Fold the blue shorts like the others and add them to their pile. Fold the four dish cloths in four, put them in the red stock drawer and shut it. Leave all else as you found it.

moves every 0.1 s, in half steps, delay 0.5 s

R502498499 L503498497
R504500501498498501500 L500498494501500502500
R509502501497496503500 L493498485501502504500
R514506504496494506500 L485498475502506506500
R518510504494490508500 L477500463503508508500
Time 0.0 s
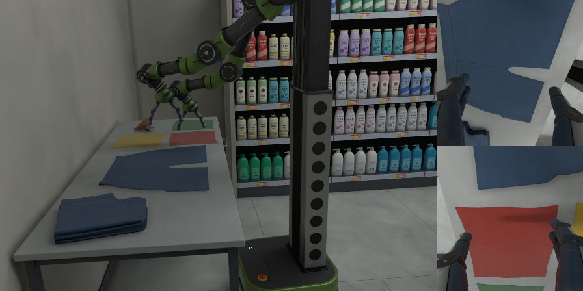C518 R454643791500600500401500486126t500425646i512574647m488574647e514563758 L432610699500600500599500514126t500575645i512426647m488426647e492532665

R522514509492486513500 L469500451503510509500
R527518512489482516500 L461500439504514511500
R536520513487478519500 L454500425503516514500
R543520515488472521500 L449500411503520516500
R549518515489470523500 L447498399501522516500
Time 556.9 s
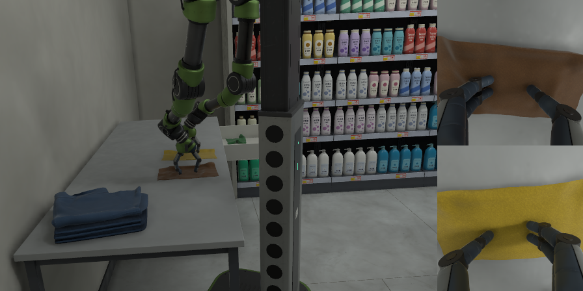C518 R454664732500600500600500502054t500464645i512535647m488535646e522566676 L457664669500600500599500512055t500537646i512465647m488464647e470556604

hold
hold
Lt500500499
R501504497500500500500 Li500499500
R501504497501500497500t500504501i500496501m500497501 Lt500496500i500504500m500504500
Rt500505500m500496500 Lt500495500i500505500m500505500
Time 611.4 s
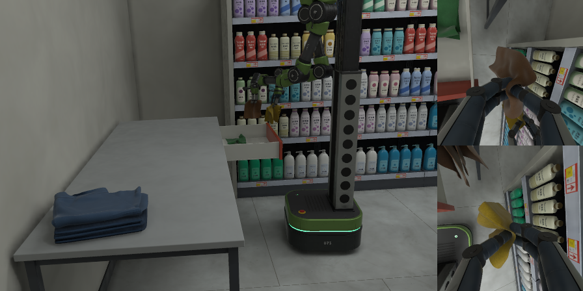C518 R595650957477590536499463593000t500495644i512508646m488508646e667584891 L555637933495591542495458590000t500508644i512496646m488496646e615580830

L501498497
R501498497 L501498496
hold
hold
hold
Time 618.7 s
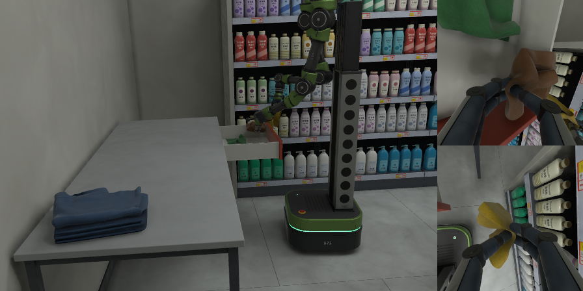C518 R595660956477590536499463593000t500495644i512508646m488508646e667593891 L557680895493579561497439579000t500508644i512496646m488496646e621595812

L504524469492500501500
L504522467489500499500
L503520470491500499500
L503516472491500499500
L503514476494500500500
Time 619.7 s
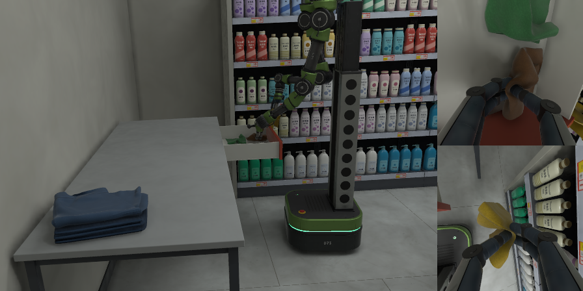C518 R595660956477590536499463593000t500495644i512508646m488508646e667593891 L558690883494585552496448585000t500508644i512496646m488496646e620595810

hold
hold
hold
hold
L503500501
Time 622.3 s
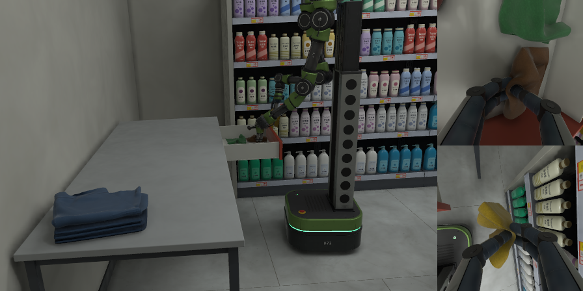C518 R595660956477590536499463593000t500495644i512508646m488508646e667593891 L558692880494587549496451587000t500508644i512496646m488495645e621595810

L501496491496500499500t500507500i500493500m500493500
L501494491494500500500t500504500i500496500m500496500
L503496491t500507500i500493500m500493500
L503494491496500499500t500503500i500496500m500496500
L503496491496500499500t500507500i500493500m500493500
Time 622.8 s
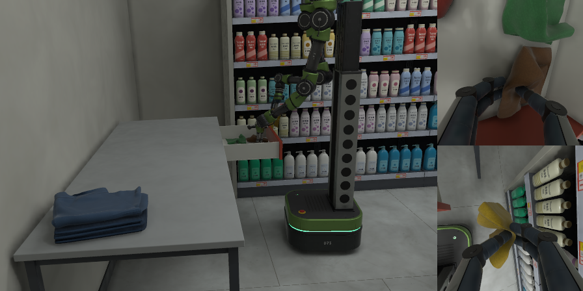C518 R595660956477590536499463593000t500495644i512508646m488508646e667593891 L558692879494589545496454589021t500520646i512482646m488482646e623596809

L501494491496500499500
L501496489
L501496485
L503494482498500501500
L504492482
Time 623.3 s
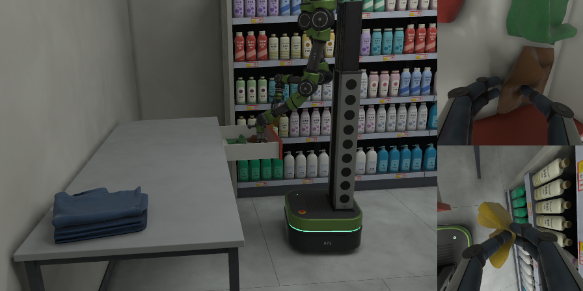C518 R595660956477590536499463593000t500495644i512508646m488508646e667593891 L559691877494591542496458590035t500527646i512474646m488475647e625596808

L503490484
L502488487
L501490491
hold
hold
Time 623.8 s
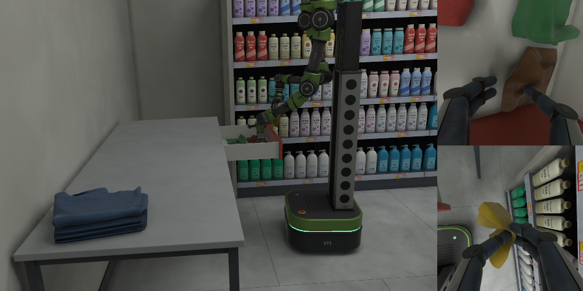C518 R595660956477590536499463593000t500495644i512508646m488508646e667593891 L559690874494591540496459591044t500532646i512470646m488470647e627596807

hold
L502494499498500501500
L501486502496500499500t500499500
L499478504491500499500
L497470505487500500500m500501500
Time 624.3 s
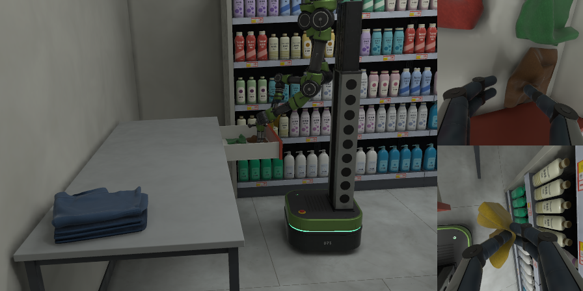C518 R595660956477590536499463593000t500495644i512508646m488508646e667593891 L559689872494591540496460591045t500532646i512470646m488470647e629597806

L496464508485500499500i500501500
L494460508481500500500i500500501
L494466513477500499500t500496499i500503499m500503499
L491472518472500499500t500498500i500502500m500502500
L489480523468500498500t500496499i500503499m500503499
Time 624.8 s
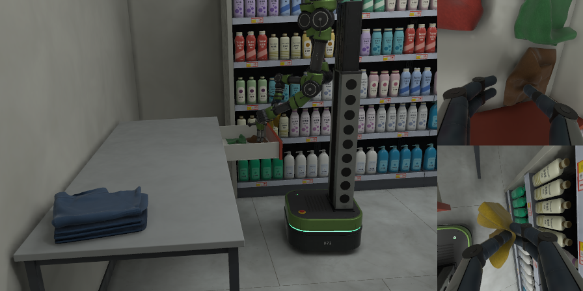C518 R595660956477590536499463593000t500495644i512508646m488508646e667593891 L559686873495593536495464593044t500531646i512470646m488470647e630597805

L488484527468498498500t500499500i500501500m500501500
L485486530466498499500t500497500i500502500m500502500
L484488535466498499500t500500501m500500501
L482490535468500500500t500498500i500502500m500502500
L484492535472500499500t500501500i500499500m500500501
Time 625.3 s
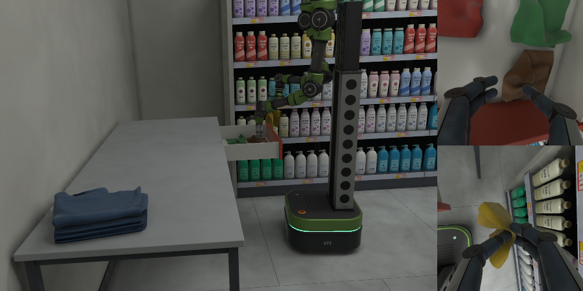C518 R595660956477590536499463593000t500495644i512508646m488508646e667593891 L557680875496598520495480598039t500528645i512472646m488472646e630597807

L487494530477500499500i500500501
L490496527481500500500
L492498520485500501500
L495498516489500499500m500500499
L497498509
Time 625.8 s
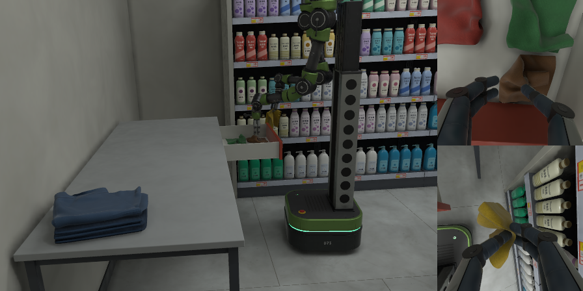C518 R595660956477590536499463593000t500495644i512508646m488508646e667593891 L553678881497600497494503600035t500526645i512474646m488474646e621594816

hold
hold
hold
L501502497
L501508497503500501500
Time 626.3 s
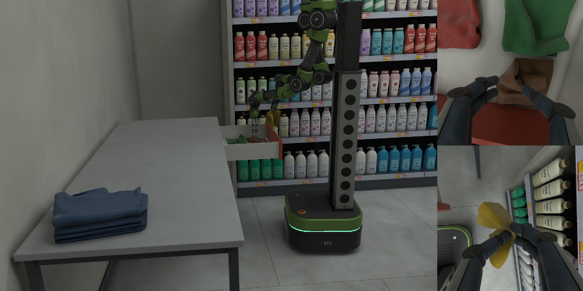C518 R595660956477590536499463593000t500495644i512508646m488508646e667593891 L551678886497599486494513599037t500527645i512474647m488474647e616592822

L501514497506500500500
L501518497509500501500
L501524497513500500500
L501530497515500501500
L499534498517500501500
L499534498517500501500
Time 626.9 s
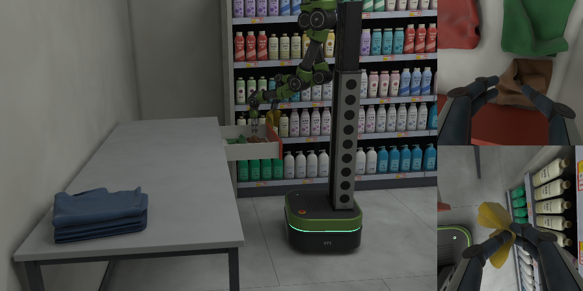C518 R595660956477590536499463593000t500495644i512508646m488508646e667593891 L551679886497599487494513599037t500527645i512474647m488474646e615592822

L501532497515500501500
L501526497513500502500
L501522497511500503500
L501514497
L501508497504500501500
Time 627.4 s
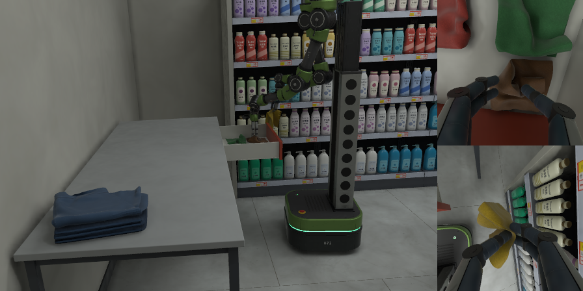C518 R595660956477590536499463593000t500495644i512508646m488508646e667593891 L551685886497600497494503600037t500527645i512474647m488474646e615592821

hold
hold
L502500499t500496500i500505499m500503500
Lt500495500i500506499m500504500
hold
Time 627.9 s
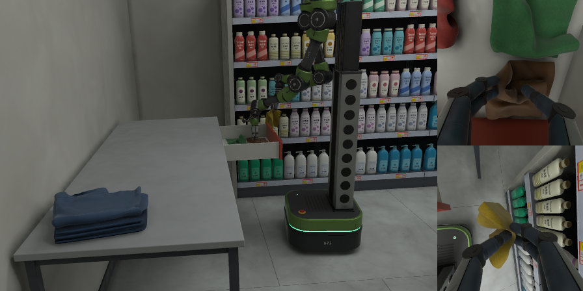C518 R595660956477590536499463593000t500495644i512508646m488508646e667593891 L551690886496600504495496600037t500527645i512474647m488474646e614592821

Lt500495500i500505500m500504500
Lt500495500i500504500m500504500
Li500504500m500504500
Lt500495500i500505500m500504500
Lt500496500m500504500
Lt500496500i500504500m500504500
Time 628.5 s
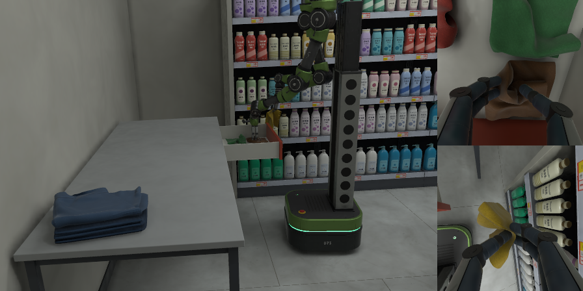C518 R595660956477590536499463593000t500495644i512508646m488508646e667593891 L551690886496600504494495600028t500523645i512479646m488477646e614592821

Lt500495500i500505500m500504500
Lm500504500
Lt500495500i500505500m500504500
Lt500495500i500505500m500504500
Lt500495500i500505500m500504500
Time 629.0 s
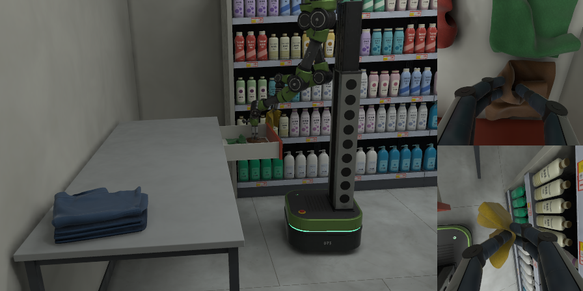C518 R595660956477590536499463593000t500495644i512508646m488508646e667593891 L551690886496600504494495600016t500516645i512485646m488482646e614592821

Lt500495500i500505500m500504500
Lt500495500i500505500m500504500
Lt500495500i500505500m500505500
Lt500494500i500507500m500505500
Lt500498499i500507499m500506500
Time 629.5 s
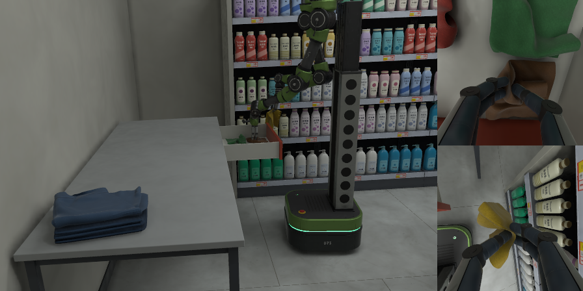C518 R595660956477590536499463593000t500495644i512508646m488508646e667593891 L551690886496600504494495600003t500510645i512491647m488488646e614592821

Lm500507499
Li500505498m500508499
Lt500495498i500505498
Lt500484493i500513494m500511495
Lt500474486i500521489m500518490
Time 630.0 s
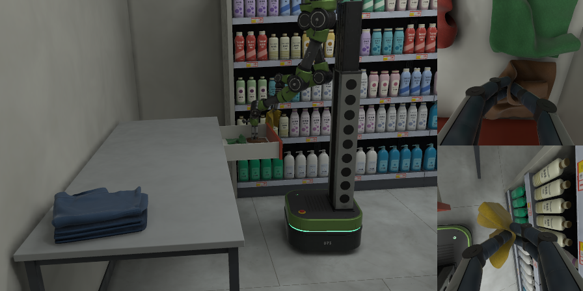C518 R595660956477590536499463593000t500495644i512508646m488508646e667593891 L551690886496600504494495600000t500508648i512493649m488490648e614592821

Lt500467479i500527484m500524485
hold
hold
hold
hold
L499496498502500499500
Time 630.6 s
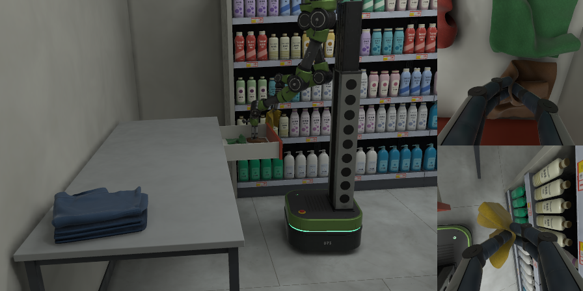C518 R595660956477590536499463593000t500495644i512508646m488508646e667593891 L551690886496600504494495600000t500508647i512496648m488494648e614592821

L499492496504500501500
L497488492506500500500
L496484489508500499500
L494480487510500499500
L491478486512500498500
L489480480514500497500
L488484477516500497500
L485488475518502496500m500522487
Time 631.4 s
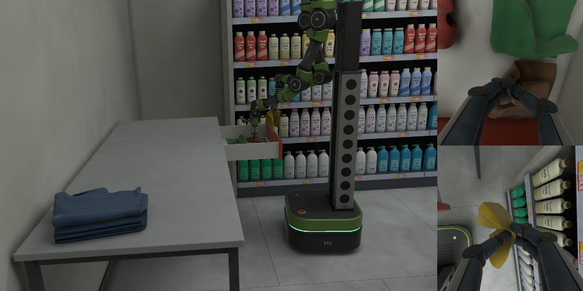C518 R595660956477590536499463593000t500495644i512508646m488508646e667593891 L551689885496600507495493600000t500507646i512496648m488495647e615592819

L483492474517502494500
L480498473517500494500
L480498473517500494500
L481500475517500494500
L483500474515500495500
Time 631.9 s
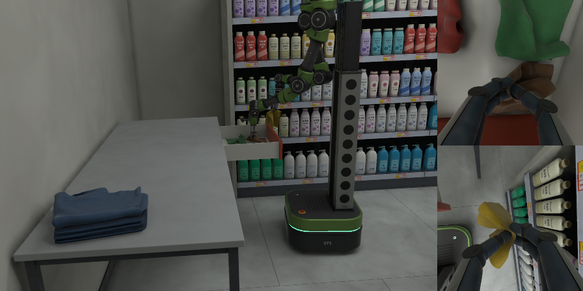C518 R595660956477590536499463593000t500495644i512508646m488508646e667593891 L549685882498599516494484599000t500507646i512496648m488495647e616593815

L484500478513500496500
L485500482509500497500
L489500487508500497500
L494502487
L497500492504500499500
